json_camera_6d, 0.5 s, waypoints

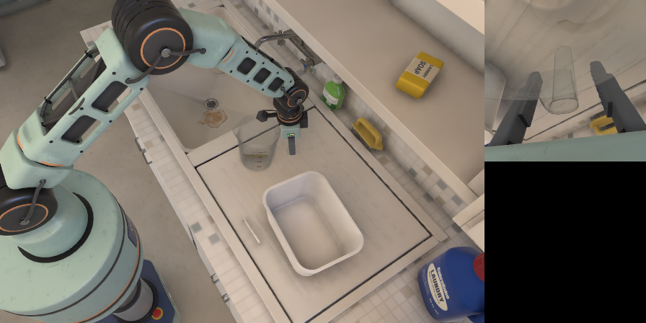R 143 -53 1063, 15 51 85, 3 -86 51, 56. Camera 1885, 0 -51 -86
{"arm": {"position": [0.143, -0.053, 1.063], "rotation": [-0.988, 0.057, 0.145, 0.026, -0.857, 0.514], "gripper": 0.056}}

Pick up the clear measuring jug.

{"arm": {"position": [0.143, -0.053, 1.063], "rotation": [-0.988, 0.058, 0.145, 0.025, -0.857, 0.514], "gripper": 0.000}}
